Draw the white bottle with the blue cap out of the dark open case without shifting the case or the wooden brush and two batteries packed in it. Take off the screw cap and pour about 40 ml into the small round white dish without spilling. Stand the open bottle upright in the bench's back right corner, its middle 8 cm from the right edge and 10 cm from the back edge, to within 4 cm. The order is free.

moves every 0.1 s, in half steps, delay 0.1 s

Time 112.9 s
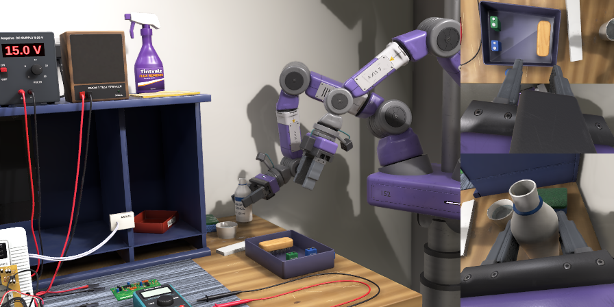C509 R503605663418537455452500588056e551510676 L545576587458591494468492595043e634485592

hold
hold
hold
hold
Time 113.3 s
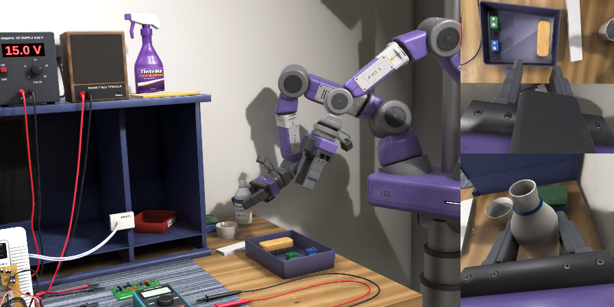C509 R503606663418537455452500588056e551511676 L545576587458591494468492595043e634485592

hold
hold
hold
hold
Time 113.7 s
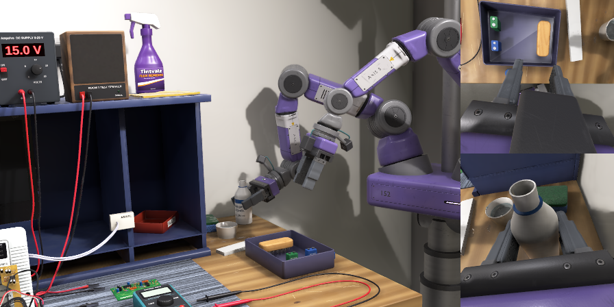C509 R503606663419537455452500588056e551511676 L545576587458591494468492595043e634485592

hold
hold
hold
hold
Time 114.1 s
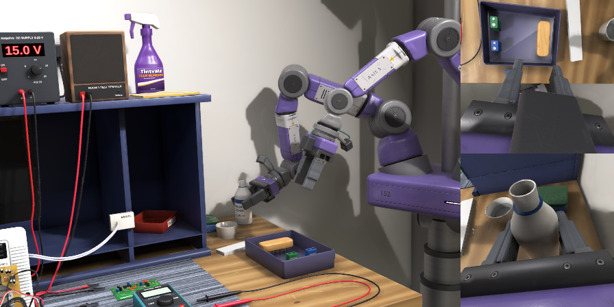C509 R503606663419537455452500588056e551511676 L545576587458591494468492595043e634485592

hold
hold
hold
hold
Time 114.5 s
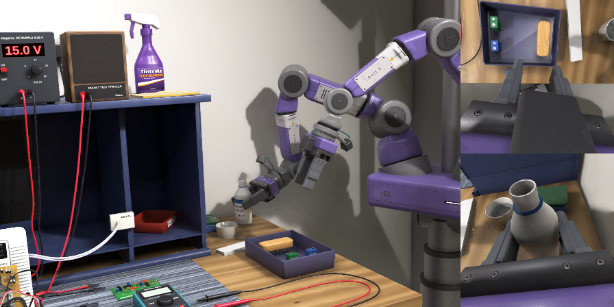C509 R503606663419537455452500588056e551511676 L545576587458591494468492595043e634485592

hold
hold
hold
hold
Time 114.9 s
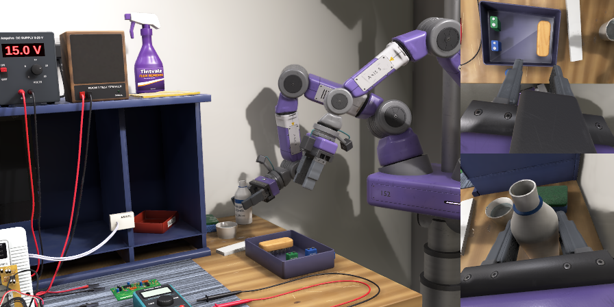C509 R503606663419537455452500588056e551511676 L545576587458591494468492595043e634485592

hold
hold
hold
hold
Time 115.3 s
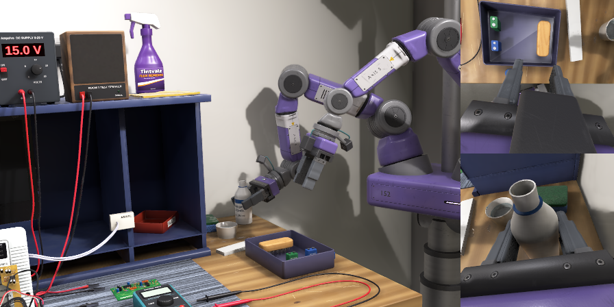C509 R503606663419537455452500588056e551511676 L545576587458591494468492595043e634485592

hold
hold
hold
hold
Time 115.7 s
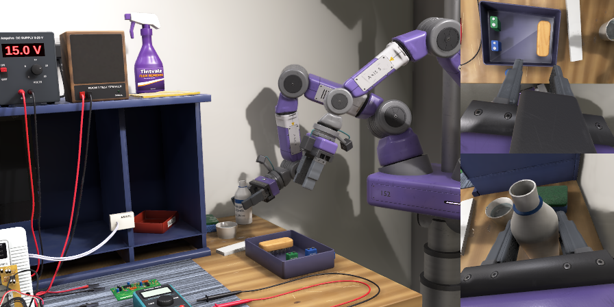C509 R503606663419537455452500588056e551511676 L545576587458591494468492595043e634485592

hold
hold
hold
R500500500500500500526
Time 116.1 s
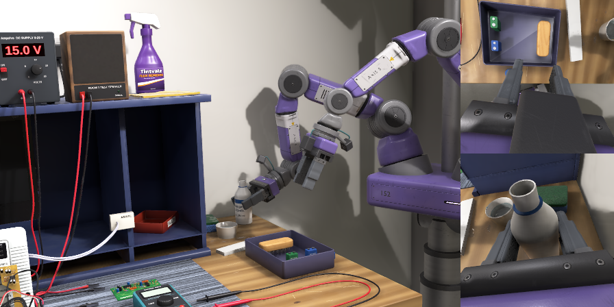C509 R503606663419537455452500588056e551511676 L545576587458591494468492595043e634485592

hold
hold
hold
hold
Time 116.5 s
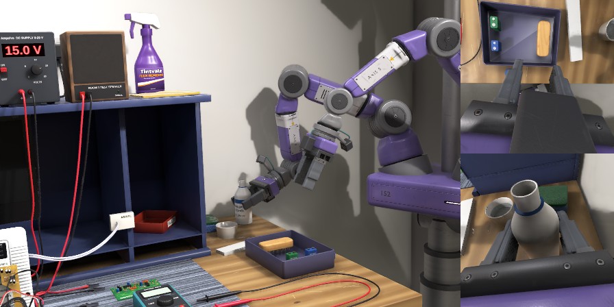C509 R502606663419537455452500588073e551511676 L545576587458591494468492595043e634485592

hold
R502500500
R510496504502500498500
R522490511504500494500
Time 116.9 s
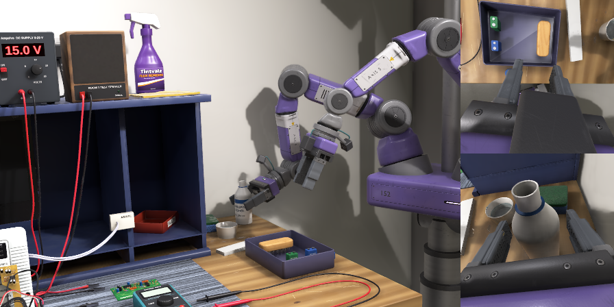C509 R503606663419537455452500588082e551510676 L545576587458591494468492595043e634485592

R541480523506500490500
R555470530506500488500
R557462530506500488500
R551458528508500488500
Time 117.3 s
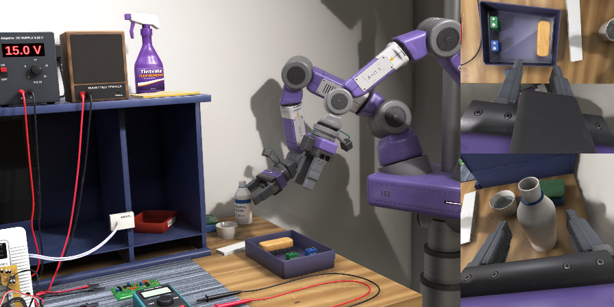C509 R513601668422545457452500588082e558499680 L545576587458591494468492595043e634485592

R537466521506500490500
R522478513504500492500
R508490506
R502496502
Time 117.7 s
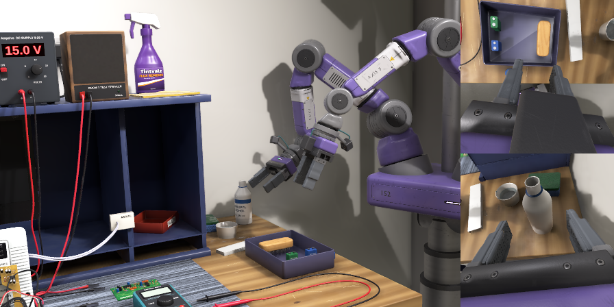C509 R520594672425552459452500588082e565490682 L545576587458591494468492595043e634485592

hold
hold
hold
hold
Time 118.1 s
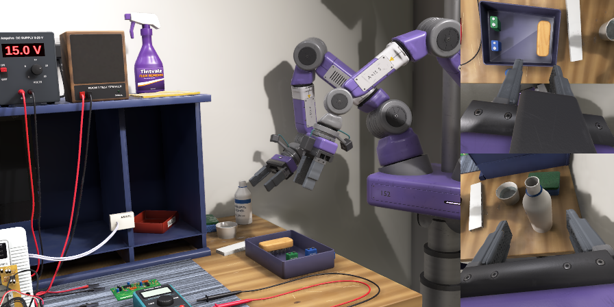C509 R520594672425552459452500588082e566490682 L545576587458591494469492595043e634485592

hold
hold
hold
hold
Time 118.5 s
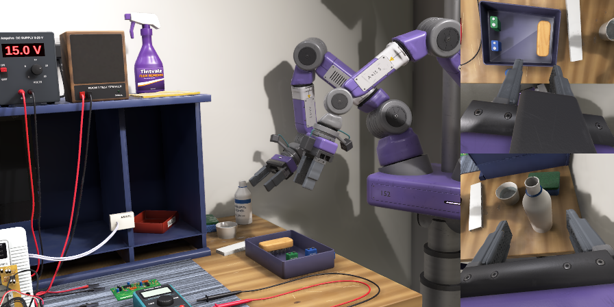C509 R520594672425552459452500588082e566490682 L545576587458591494469492595043e634485592

hold
hold
hold
hold
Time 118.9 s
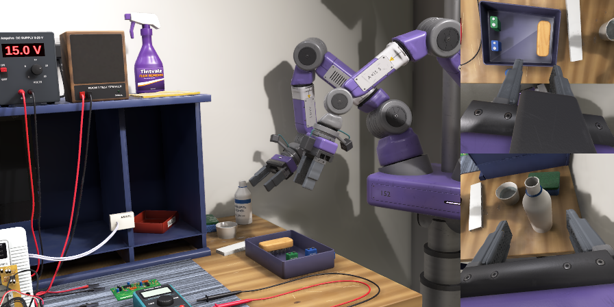C509 R520594672425552459452500588082e566490682 L545576587458591494468492595043e634485592

hold
hold
hold
hold
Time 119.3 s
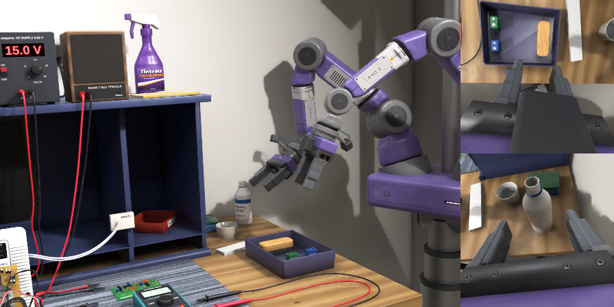C509 R520594672425552459452500588082e566490682 L545576587458591494469492595043e634485592

hold
hold
hold
hold
